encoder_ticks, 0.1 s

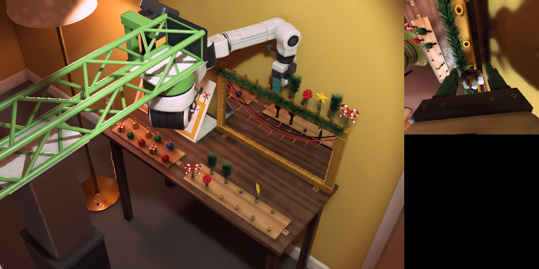R joints -33 81 81 61 -77 -94 63, 939 -6 411, 0 0 -100, 100 0 0, 62. Torso joints 596. Base. Camera -389 -743 1545, 55 48 -69, 65 -76 0
1674,2967,2965,2741,1167,984,2769,62,596,0,0,2048

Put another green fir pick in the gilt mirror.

1646,2972,2958,2745,1166,974,2794,62,596,0,0,2048
